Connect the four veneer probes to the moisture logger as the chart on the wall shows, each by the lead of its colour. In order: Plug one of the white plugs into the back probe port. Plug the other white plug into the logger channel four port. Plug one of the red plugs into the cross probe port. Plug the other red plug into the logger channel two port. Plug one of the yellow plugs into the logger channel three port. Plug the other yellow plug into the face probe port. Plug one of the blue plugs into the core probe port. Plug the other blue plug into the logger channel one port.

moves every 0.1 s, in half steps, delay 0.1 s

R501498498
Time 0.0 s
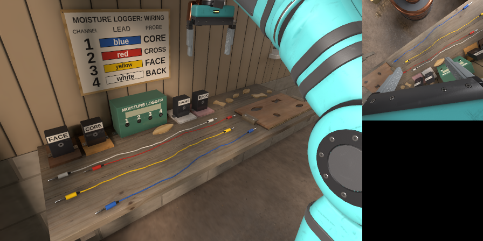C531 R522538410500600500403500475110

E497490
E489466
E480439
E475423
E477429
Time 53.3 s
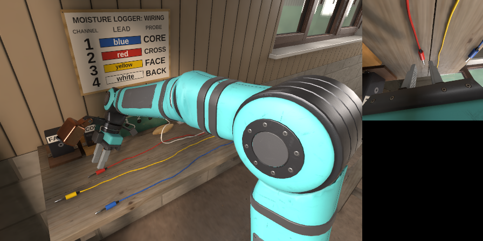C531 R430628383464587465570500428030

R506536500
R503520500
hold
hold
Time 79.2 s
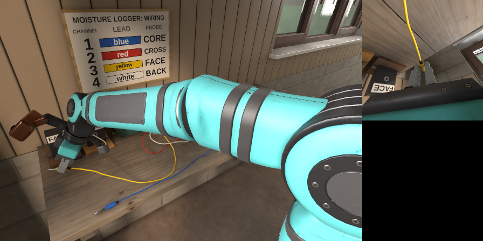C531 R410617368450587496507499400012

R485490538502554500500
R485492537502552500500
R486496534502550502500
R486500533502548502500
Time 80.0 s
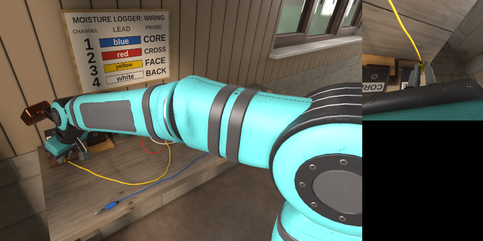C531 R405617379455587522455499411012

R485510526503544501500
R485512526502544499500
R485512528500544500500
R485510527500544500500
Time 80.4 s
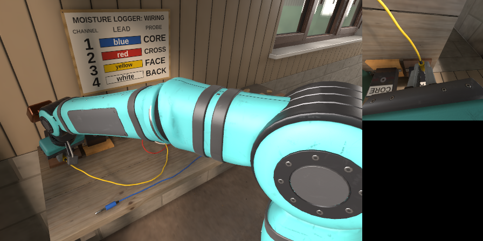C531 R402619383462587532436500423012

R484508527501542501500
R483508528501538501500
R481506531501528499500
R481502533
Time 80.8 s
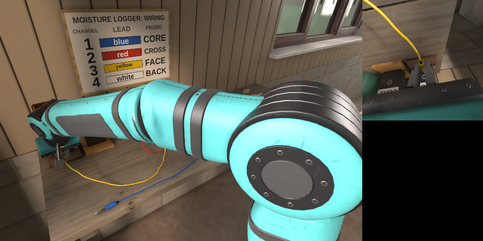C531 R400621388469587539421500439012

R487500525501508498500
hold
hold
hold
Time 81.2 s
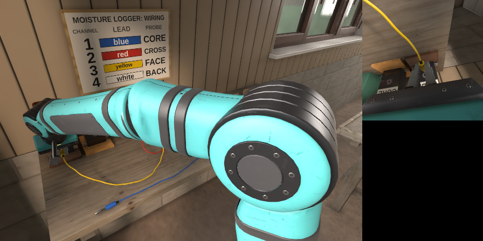C531 R397622391472587541418500443012

hold
R499498509501500503500
R496496517
R490496525
R486496527502500501500
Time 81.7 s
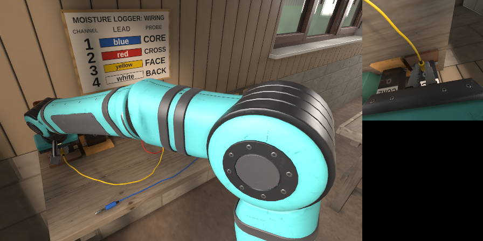C531 R397622393471586541417500444012

R485496526
R483496525
R483496525
R482496526
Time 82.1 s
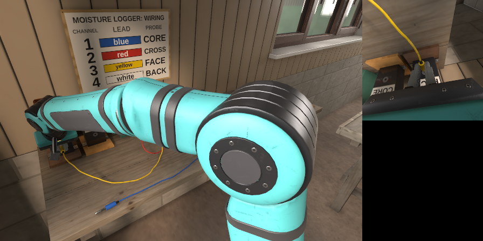C531 R394622397472586542417500443012

R482498526
R481496528
hold
hold
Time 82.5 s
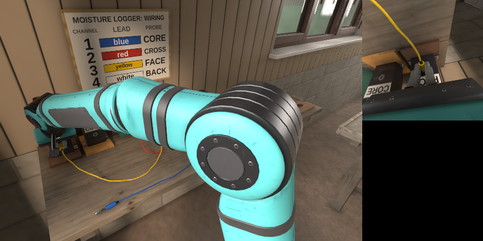C531 R392622400472587541417500444012

hold
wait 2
R499498502
R502498497
R503498495
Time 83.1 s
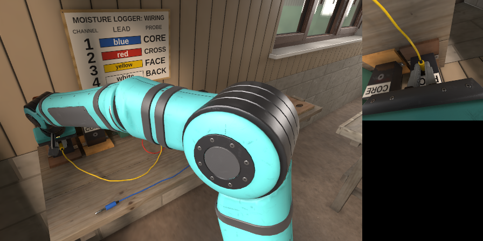C531 R392621401472587541417500444012

hold
hold
hold
R504498498499500502518
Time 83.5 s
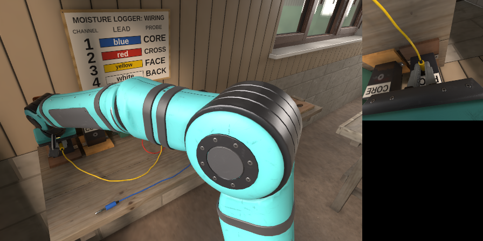C531 R392622401471586542417500444012

hold
hold
hold
hold
hold
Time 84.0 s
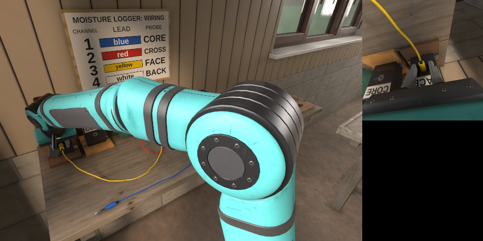C531 R392622400471586542417499444030

R509468487500498500500
R519442476500492500500
R537426457500480500500
R553432444501466498500
R565458438500454500500
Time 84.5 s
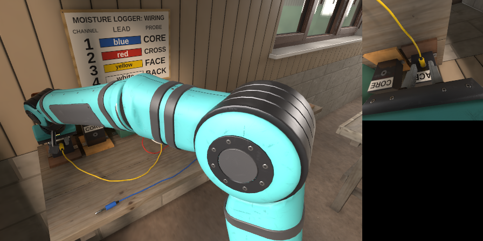C531 R394616398469586541419499441030

R569478437500448500500
R569496439500446500500
R569502440500446500500
R571504439500446500500
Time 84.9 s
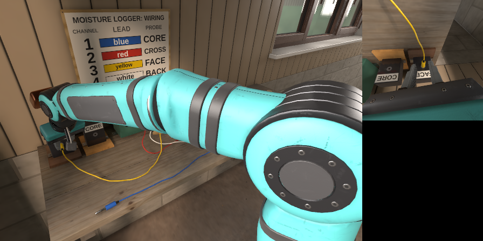C531 R404611389461586532437500423030

R572506439499444498500
R572506438499444498500
R572506439499444498500
R570506438498444501500
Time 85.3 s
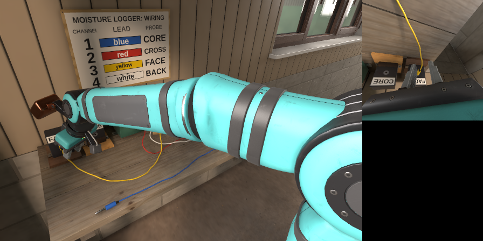C531 R414612379454586520462501408030

R572504438498444501500
R571506439498444500500
R572506439500444500500
R572506438500446498500
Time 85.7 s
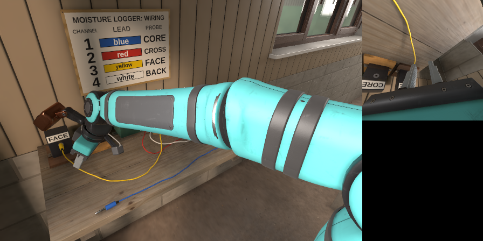C531 R425614370450586505490500400030

R572508438500446498500
R571510439498444498500
R571514440498444500500
R568520442498444500500
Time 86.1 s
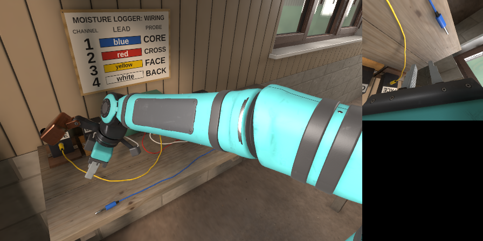C531 R435615361451587491519501402030

R567526446500446500500
R558532448499450497500
R551534457499454497500
R540530467499464497500
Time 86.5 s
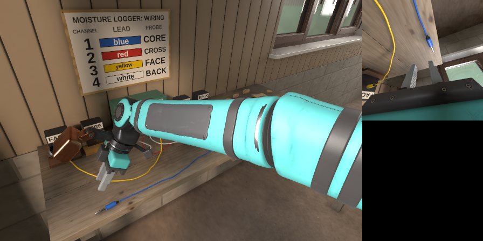C531 R446619352456586476549501413030

R528522477498474499500
R517512485
R509506491
hold
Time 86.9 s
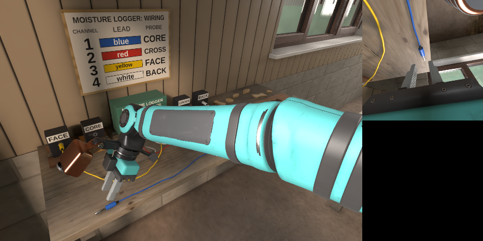C531 R450623348460587470560501420030

hold
hold
R503518500501498498500
R504536498
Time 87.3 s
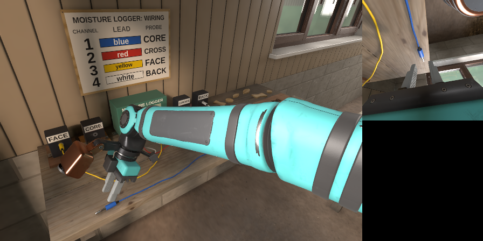C531 R450623348460587469561500421030

R504554498
R504558498500498500500
R504550498
R503536500
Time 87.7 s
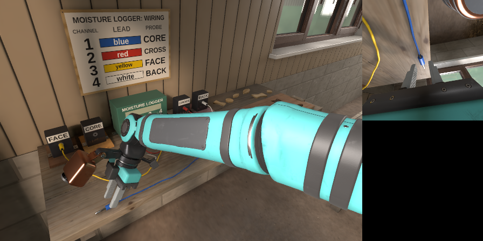C531 R451631348461587469562500421030

R501520498
R501510498
hold
R501500498500500500470
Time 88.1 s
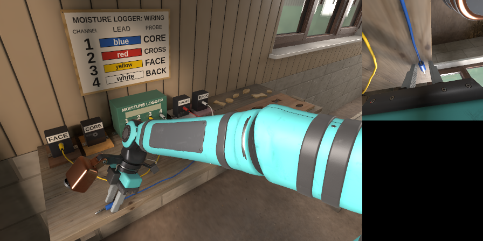C531 R451635348461587469562500421030

hold
hold
hold
hold
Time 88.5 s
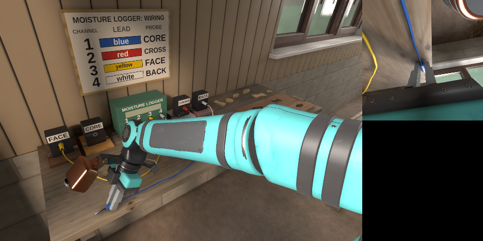C531 R451635348461587469562500421013

hold
R498474506500508500500
R494448513500520500500
R489418527502532501500
R487408538502542501500
R482416548502548501500
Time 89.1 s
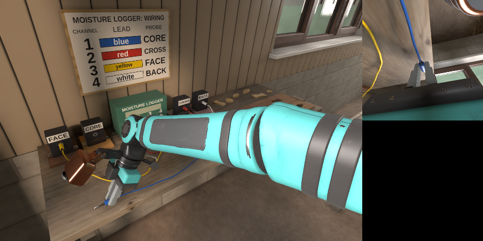C531 R450630350459587472556499417013

R481436556500552500500
R477458562502552501500
R476476566502552501500
R474486569501552503500
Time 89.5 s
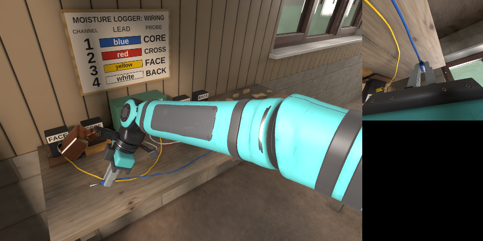C531 R447619358453587483533499405013

R475490570501552502500
R474492570502552500500
R475492569502552500500
R474492569502552500500
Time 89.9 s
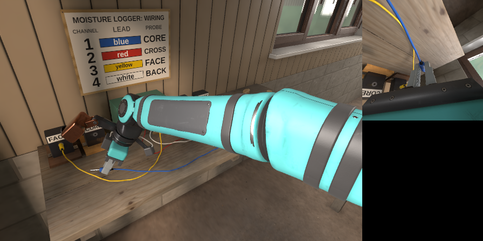C531 R443617369450587497506500400013

R475492568502552500500
R476492570502552500500
R476492570502552502500
R476494569502552502500
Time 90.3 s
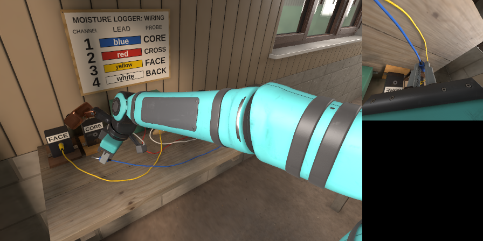C531 R439616379452587511478500402013

R474496566502552501500
R473500564502552499500
R473504561502550499500
R473510555500546500500
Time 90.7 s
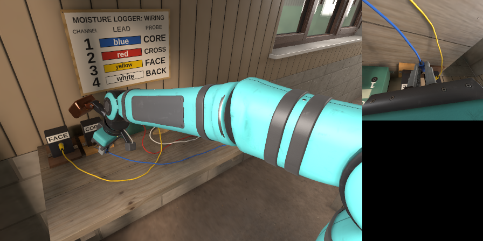C531 R435616390456587524453500412013

R474514552501544502500
R472518550501544502500
R471520550503542500500
R471520548501540499500
